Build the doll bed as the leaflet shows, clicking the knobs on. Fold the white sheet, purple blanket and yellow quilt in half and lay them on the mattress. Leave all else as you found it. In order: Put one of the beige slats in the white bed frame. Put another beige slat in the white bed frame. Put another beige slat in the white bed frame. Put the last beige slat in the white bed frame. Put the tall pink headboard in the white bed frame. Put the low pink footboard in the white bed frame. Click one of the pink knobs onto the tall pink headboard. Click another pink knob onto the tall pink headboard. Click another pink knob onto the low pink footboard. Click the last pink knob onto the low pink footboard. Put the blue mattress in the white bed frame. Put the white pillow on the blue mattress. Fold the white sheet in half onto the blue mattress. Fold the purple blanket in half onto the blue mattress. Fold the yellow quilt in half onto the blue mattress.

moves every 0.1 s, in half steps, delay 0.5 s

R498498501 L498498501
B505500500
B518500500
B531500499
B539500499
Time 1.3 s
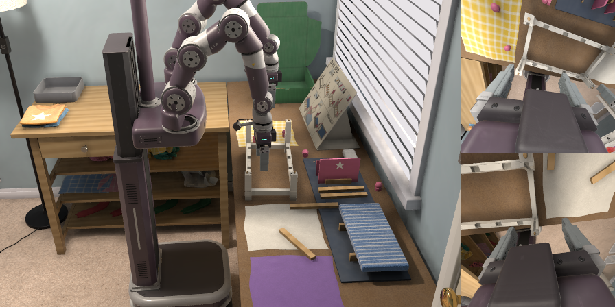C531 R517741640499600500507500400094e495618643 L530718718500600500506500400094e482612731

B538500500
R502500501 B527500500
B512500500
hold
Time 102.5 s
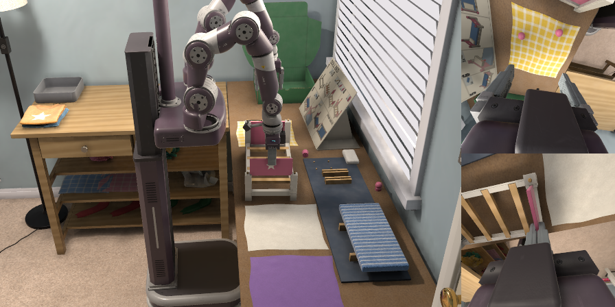C531 R526744642500600501496501400005e504621645 L534728773500600500400500493094e498612759

R496508499
R496510499
R498510499
R498510499
R498510499
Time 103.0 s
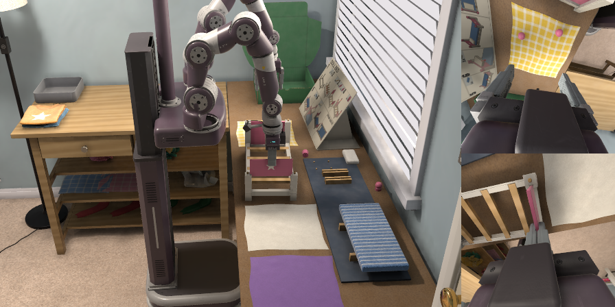C531 R526745642500600501496501400005e504622645 L534728773500600500400500493094e498612759

R498508499
R498508499
R498510499
R498510499
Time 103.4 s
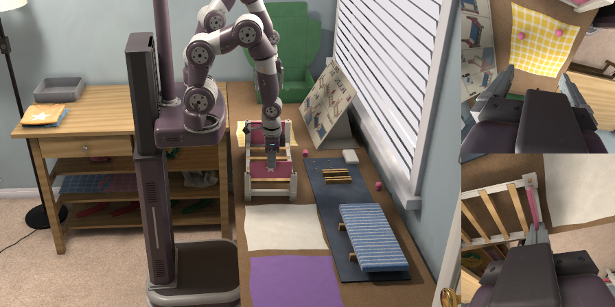C531 R526747642500600501496501400005e506624645 L534728773500600500400500493094e498612759

R498510499
R498510499
R498508499
R496508499
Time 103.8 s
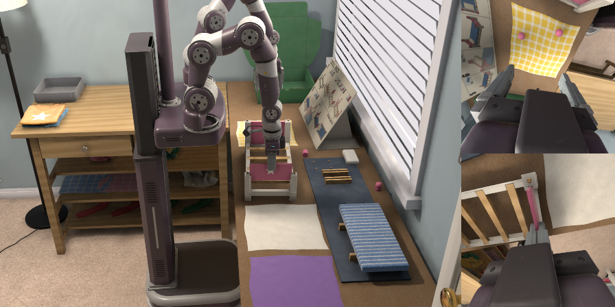C531 R526750642500600501496501400005e508625644 L534728773500600500400500493094e498612759

R496510499
R496510499
R498510499
R498510499
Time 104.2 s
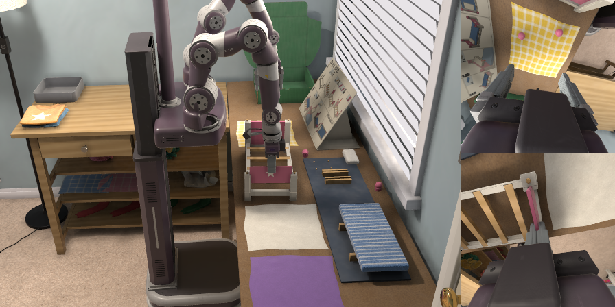C531 R526753642500600501496501400005e510628644 L534728773500600500400500493094e498612759

R498510499
R498510499
R498510499
R496508499
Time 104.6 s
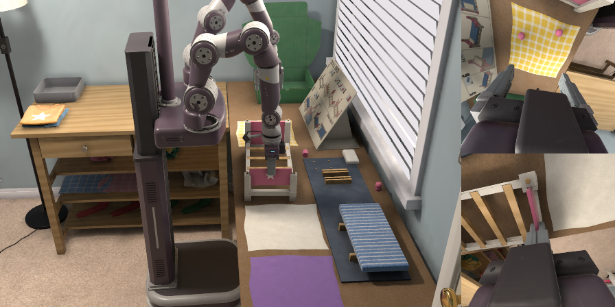C531 R526755642500600501496501400005e511630644 L534728773500600500400500493094e498612759

R496508499
R498510499
R498510499
R498510499
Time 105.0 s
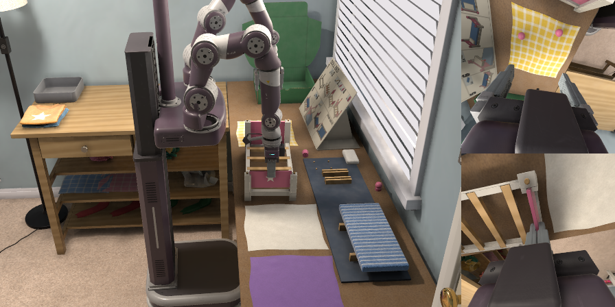C531 R526757642500600501496501400005e512632644 L534728773500600500400500493094e498612759

R498498499
hold
hold
hold
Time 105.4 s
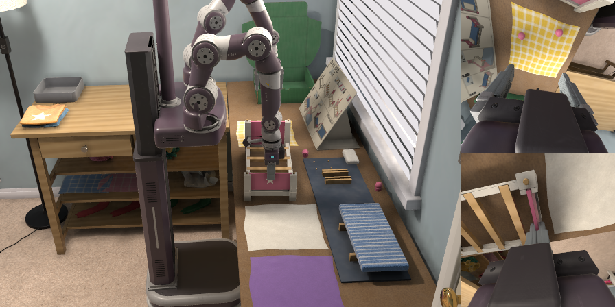C531 R526760642500600501496501400005e513634644 L534728773500600500400500493094e498612759

hold
hold
R500498500500500500525
hold
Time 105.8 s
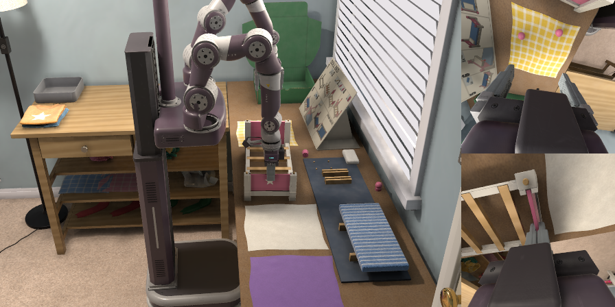C531 R525761642500600501496501400005e513635644 L534728773500600500400500493094e498612759

hold
hold
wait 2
R498484499 L501504498
R500466500 L505510495
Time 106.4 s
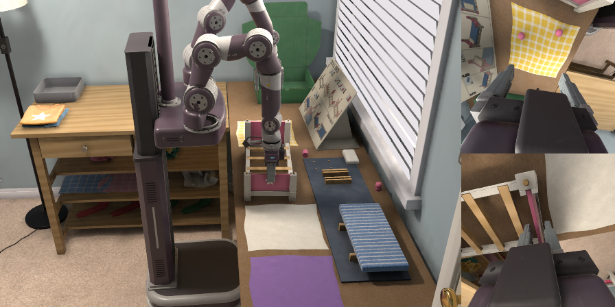C531 R526760642500600501496501400030e514635644 L534728773500600500400500493094e498612759

R506448502 L510516492
R517438505500498500500 L513520491
R537440508 L515524490
R555448511498496499500 L518526488
R573464514499496496500 L518526488
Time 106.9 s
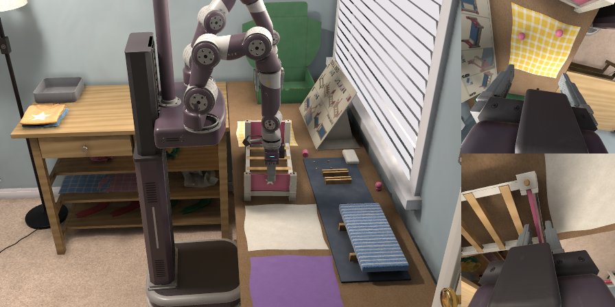C531 R526758642500600501496501400030e513634644 L534729772500600500400500493094e499612759

R585480515501496488500 L516526488
R588496513501498482500 L518526488
R590504512500498477500 L516526488
R592508512500498477500 L516526488
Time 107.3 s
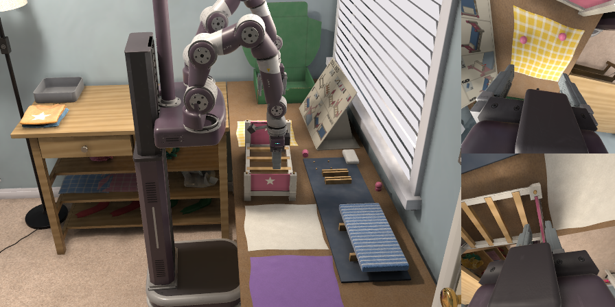C531 R532746644501600500497500400030e508624645 L537734770500600500400500493094e504615759

R592510512500498475500 L515526490
R593512515500498475500 L515528492
R591510514500498475500 L513528491500500500492
R592510512500498475500 L512528493
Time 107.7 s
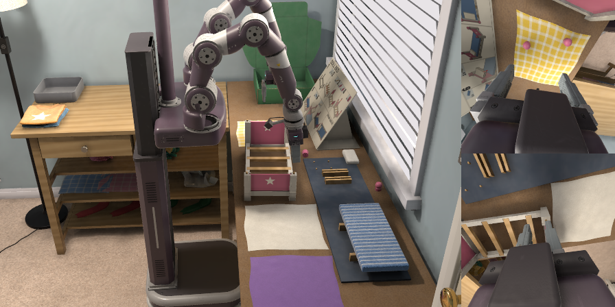C531 R550743646510599500499500400030e511624648 L542740768500600500400500493094e510620758

R590512512500498475506 L510530494501500498489
R588518511501498473500 L510530494
R587524509502498471509e548546505 L509530496500500500491e511512499
R583534506502500469500e551554503 L509532498e520530501
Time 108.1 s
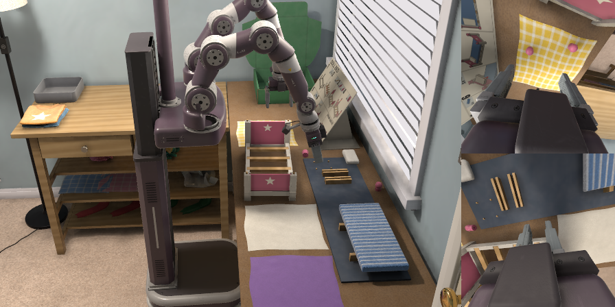C531 R571745649526596500501500400030e518630649 L545747766500600500400500493094e515625758

R580540503501500467508 L507532498500500500493e522530502
R572538503500500469500 L505530497
R559532504501500473500 L504524499
R539520502501500482500 L502516499
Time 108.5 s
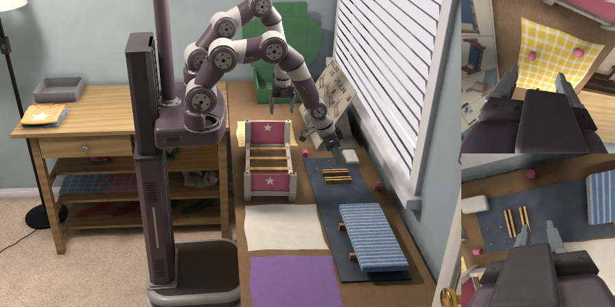C531 R591749651543590501503500400045e525639650 L548754764500600500400500493069e520631758

R523510500499500487500 L500508500
R508504500500500492500 L498502499
R500500500501500496505 L498500499501500498503
hold
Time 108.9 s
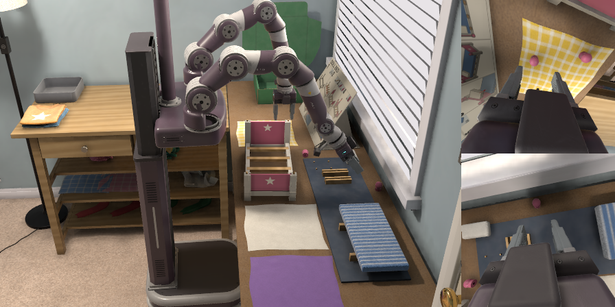C531 R609758652561579501502500400053e535652651 L550761764499600500400499493062e525638758

R498498499500500500497 L498498499500500500496
hold
hold
hold
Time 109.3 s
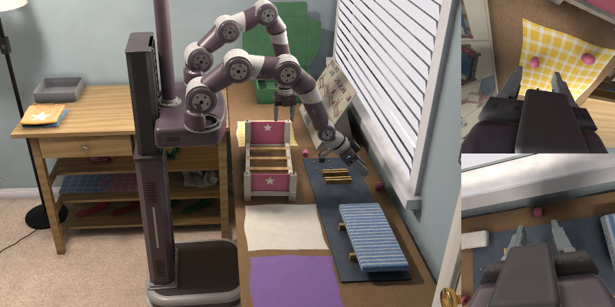C531 R614760652567574501502500400054e537659651 L550763764500600500400500493062e526640758

L499506502
L503516503
L505530505
L506540508500502500493
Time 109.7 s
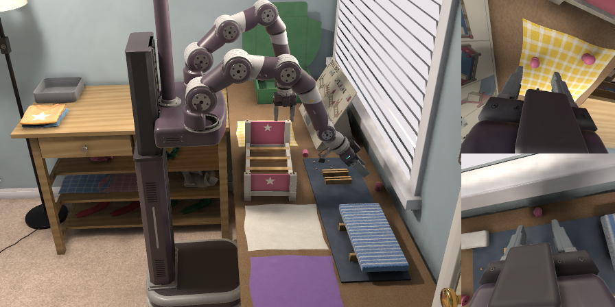C531 R614760652567574501502500400055e537659651 L550763764500600500400500493061e526640758

L505544505
L501546502501500498491
L499544502
L500536500501500498497
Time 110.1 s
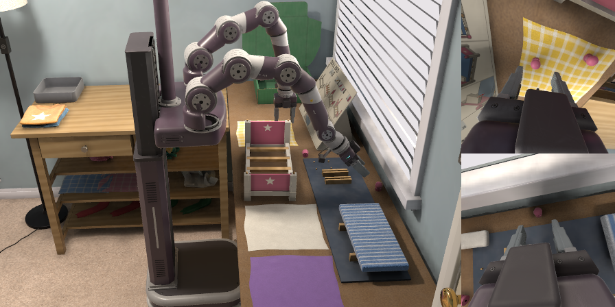C531 R614760652567574501502500400055e537659651 L551766764500600500400500493061e527642759

L498524499
L498514499
hold
L498500499
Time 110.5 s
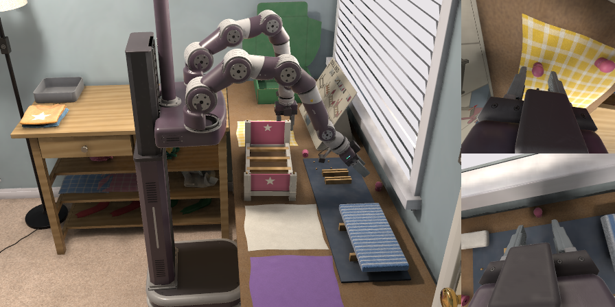C531 R614760652567574501502500400055e537659651 L552776766500600500400500493047e531651760

hold
hold
L498498499500500500478
hold
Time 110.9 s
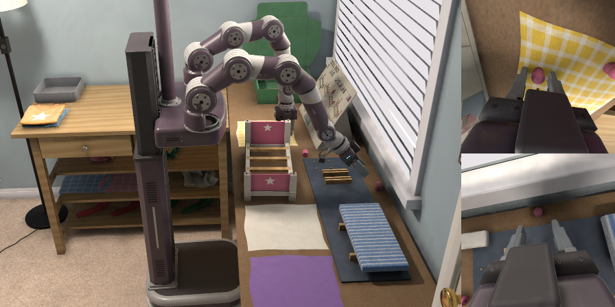C531 R614760652567574501502500400055e537659651 L552782766500600500400500493044e532656761

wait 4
L498498499500500500490
L498498499500500500490
L498498499500500500490
hold
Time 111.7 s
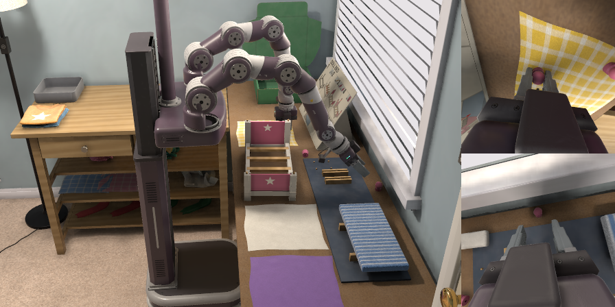C531 R614760652567574501502500400055e537659651 L552782766500600500400500493025e532657761

hold
L500484500
L498468499
L498446499
L498430499
L496420499
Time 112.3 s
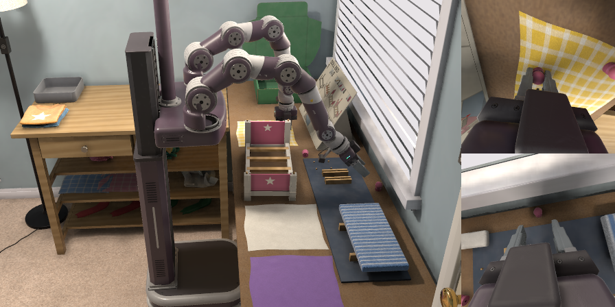C531 R614760652567574501502500400055e537659651 L552782766500600500400500493024e532657761

L495418496
L488420492
L479422486
L466428478
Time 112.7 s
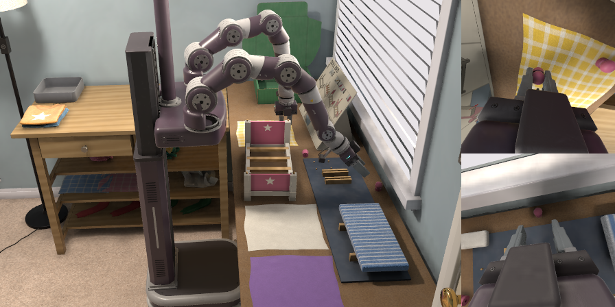C531 R614760652567574501502500400055e537659651 L552773766501600500400501493024e530651760

L459432474
L453434473
L452434472
R498498499 L451440468
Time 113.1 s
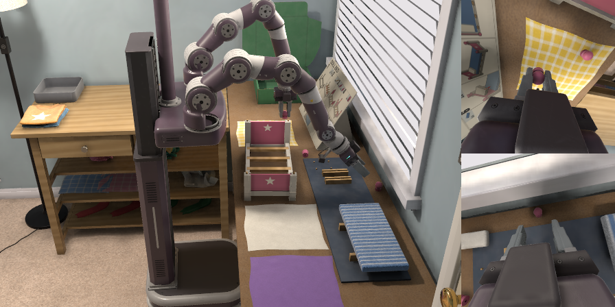C531 R614760652567574501502500400055e537659651 L551755765501600500400501493024e523636758

L449448466
L443464460
L440478453
L436488447
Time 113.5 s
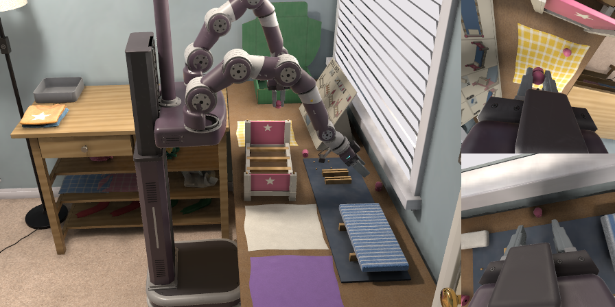C531 R614760652567574501502500400055e537659651 L542741759501600500400501493024e512622754

L434494447
L434496447
L436498447
L440500453
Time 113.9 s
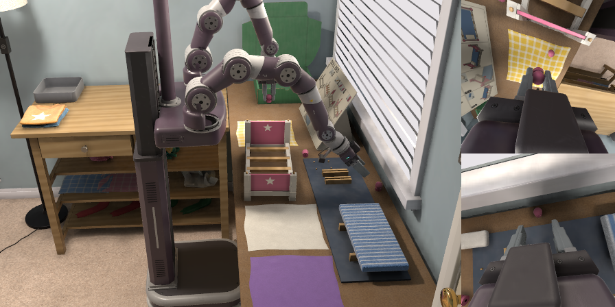C531 R614760652567574501502500400055e537659651 L531731751501600500400501493024e500612748

L452502462
L471508478
L486512490
L495508496
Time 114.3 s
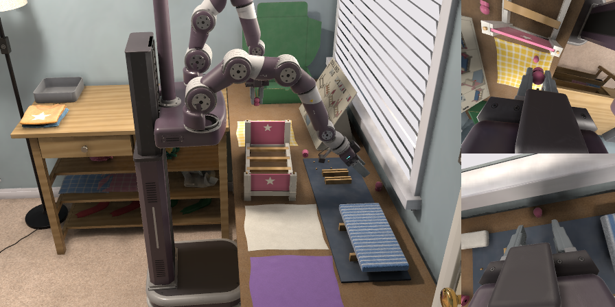C531 R614760652567574501502500400055e537659651 L517730739501600501400501493024e491608742

hold
hold
hold
hold
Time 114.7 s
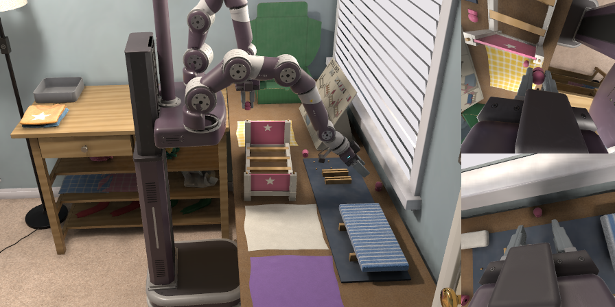C531 R614760652567574501502500400055e537659651 L509731733500600500400500493024e487607737

L498508501
L498518501
L496520499
L496520499e516518494
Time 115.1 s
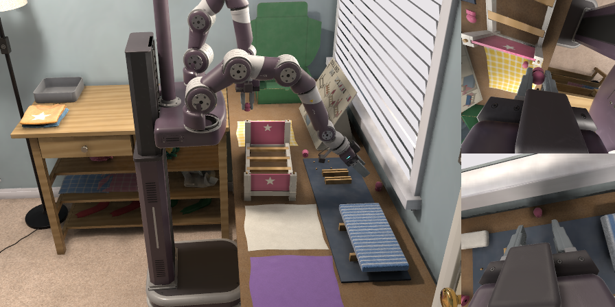C531 R614760652567574501502500400055e537659651 L509732732500600500400500493024e489607737

L496520499
L496518501
L498510501
hold
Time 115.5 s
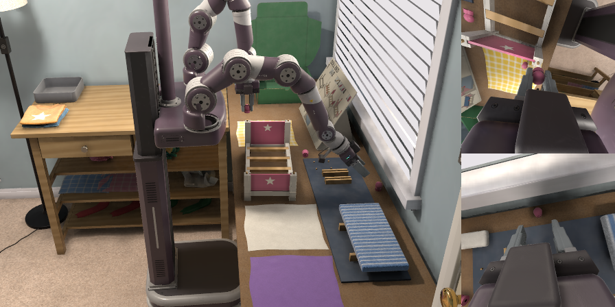C531 R614760652567574501502500400055e537659651 L509735732500600500400500493024e491609736

hold
hold
L498500499
L498502499
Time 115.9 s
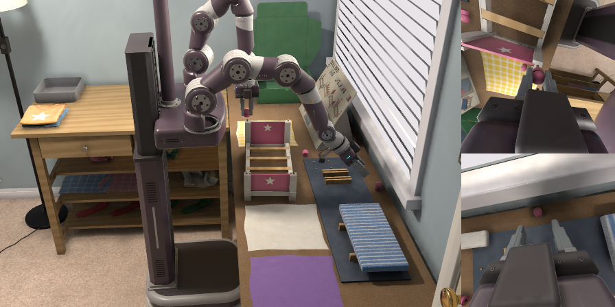C531 R614760652567574501502500400055e537660651 L508739732500600500400500493024e495612735

L498504499
hold
L500502500
L500504500
L498504501
L498502501
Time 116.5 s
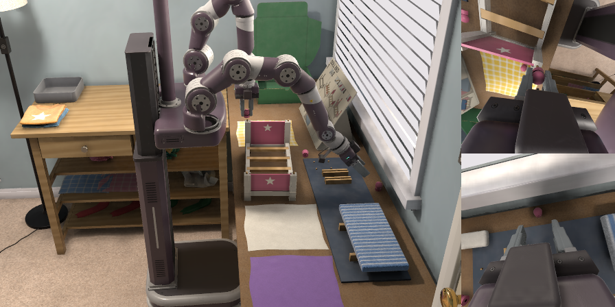C531 R614760652567574501502500400055e537660651 L508739732500600500400500493024e496613735

L498502499
L498504499
L498504499
L498502501
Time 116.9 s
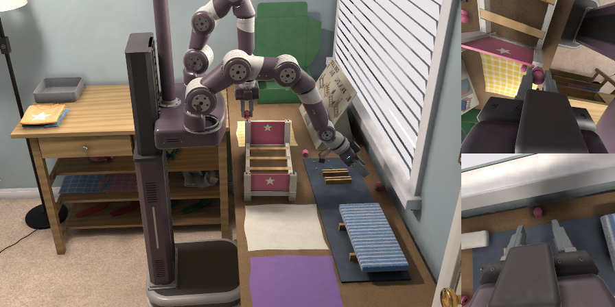C531 R614760652567574501502500400055e537660651 L508741732500600500400500493024e497614735

L498502501
L498504499
hold
L498498499
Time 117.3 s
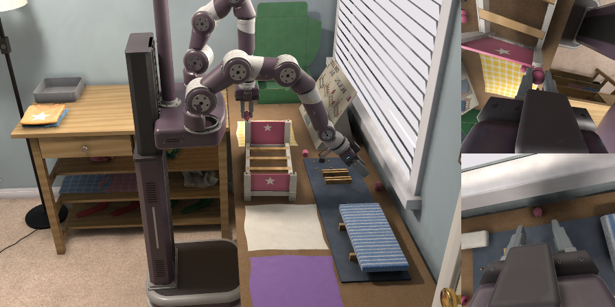C531 R614760652567574501502500400055e537660651 L508742732500600500400500493024e498615734

hold
hold
hold
hold
